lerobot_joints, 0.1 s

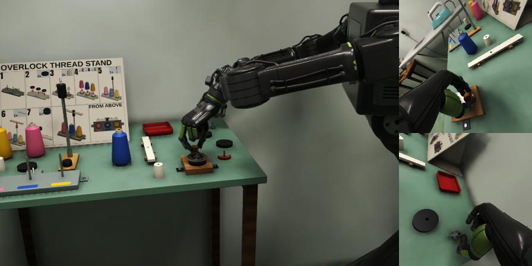R joints 40 64 -57 104 30 -58 64, 518 -358 841, 9 -2 -100, 96 -25 9, 15, tips 17 26 106, 17 68 108, 6 43 74, -10 40 66, -21 39 60. L joints 75 1 -95 78 42 -96 112, 519 -37 857, 0 0 -100, -84 -54 0, 16, tips 15 -32 124, 24 -63 125, 6 -63 125, -10 -40 60, -21 -39 54. Torso joints 427. Base. Camera 285 1137 1332, 17 -92 -34, -98 -18 -1
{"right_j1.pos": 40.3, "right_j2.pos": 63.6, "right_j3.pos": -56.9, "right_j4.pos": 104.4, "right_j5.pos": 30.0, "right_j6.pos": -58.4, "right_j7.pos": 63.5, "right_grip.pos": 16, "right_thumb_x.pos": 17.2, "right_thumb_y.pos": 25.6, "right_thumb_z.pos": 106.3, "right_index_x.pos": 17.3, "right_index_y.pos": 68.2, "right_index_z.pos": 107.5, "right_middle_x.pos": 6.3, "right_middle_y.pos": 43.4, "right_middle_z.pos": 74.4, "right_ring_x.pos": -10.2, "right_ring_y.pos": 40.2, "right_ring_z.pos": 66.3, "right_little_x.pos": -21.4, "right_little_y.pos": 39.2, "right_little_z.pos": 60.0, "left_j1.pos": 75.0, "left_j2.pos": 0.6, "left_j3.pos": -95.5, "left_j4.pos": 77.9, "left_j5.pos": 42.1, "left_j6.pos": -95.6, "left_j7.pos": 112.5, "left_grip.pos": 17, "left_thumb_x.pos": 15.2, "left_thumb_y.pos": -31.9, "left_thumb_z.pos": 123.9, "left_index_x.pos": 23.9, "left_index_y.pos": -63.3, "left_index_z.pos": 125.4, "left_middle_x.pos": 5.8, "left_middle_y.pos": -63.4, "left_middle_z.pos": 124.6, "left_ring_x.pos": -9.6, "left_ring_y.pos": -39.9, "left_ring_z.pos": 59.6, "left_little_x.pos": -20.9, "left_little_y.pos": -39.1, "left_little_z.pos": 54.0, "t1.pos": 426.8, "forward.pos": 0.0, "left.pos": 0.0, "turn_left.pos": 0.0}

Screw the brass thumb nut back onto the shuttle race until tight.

{"right_j1.pos": 40.3, "right_j2.pos": 63.7, "right_j3.pos": -56.9, "right_j4.pos": 104.3, "right_j5.pos": 30.0, "right_j6.pos": -58.4, "right_j7.pos": 63.5, "right_grip.pos": 16, "right_thumb_x.pos": 17.3, "right_thumb_y.pos": 26.0, "right_thumb_z.pos": 107.1, "right_index_x.pos": 17.4, "right_index_y.pos": 67.6, "right_index_z.pos": 108.1, "right_middle_x.pos": 6.3, "right_middle_y.pos": 43.4, "right_middle_z.pos": 74.5, "right_ring_x.pos": -10.2, "right_ring_y.pos": 40.2, "right_ring_z.pos": 66.3, "right_little_x.pos": -21.1, "right_little_y.pos": 39.3, "right_little_z.pos": 60.1, "left_j1.pos": 77.6, "left_j2.pos": 10.4, "left_j3.pos": -99.0, "left_j4.pos": 89.3, "left_j5.pos": 40.1, "left_j6.pos": -77.4, "left_j7.pos": 92.8, "left_grip.pos": 2, "left_thumb_x.pos": 17.1, "left_thumb_y.pos": -51.7, "left_thumb_z.pos": 117.0, "left_index_x.pos": 21.9, "left_index_y.pos": -51.3, "left_index_z.pos": 121.4, "left_middle_x.pos": 5.8, "left_middle_y.pos": -56.3, "left_middle_z.pos": 121.5, "left_ring_x.pos": -9.7, "left_ring_y.pos": -40.1, "left_ring_z.pos": 58.3, "left_little_x.pos": -20.9, "left_little_y.pos": -40.1, "left_little_z.pos": 52.0, "t1.pos": 426.7, "forward.pos": 0.0, "left.pos": 0.0, "turn_left.pos": 0.0}
